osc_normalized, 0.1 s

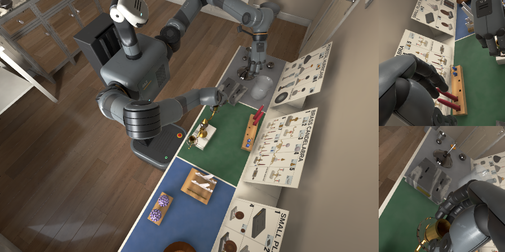R 412 106 190, 1 -4 -100, 21 98 -3, 31, tips 17 23 123, 26 70 125, 6 70 125, -13 40 66. L 500 298 323, 3 5 -100, -50 86 3, 39, tips 17 -19 124, 26 -74 125, 6 -75 125, -13 -40 66. Base. Camera 539 -428 996, -21 40 -89, 88 47 0

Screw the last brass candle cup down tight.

[-0.003, -0.001, 0.002, -0.002, 0.007, 0.132, 0.36, 0.000, 0.000, 0.000, 0.000, 0.000, 0.000, 0.000, 0.000, 0.000, 0.000, 0.000, 0.000, 0.000, 0.000, 0.000, 0.000, 0.000, 0.000, 0.18, 0.000, 0.000, 0.000, 0.000, 0.000, 0.000, 0.000, 0.000, 0.000, 0.000, 0.000, 0.000, 0.000, 0.000, 0.000]
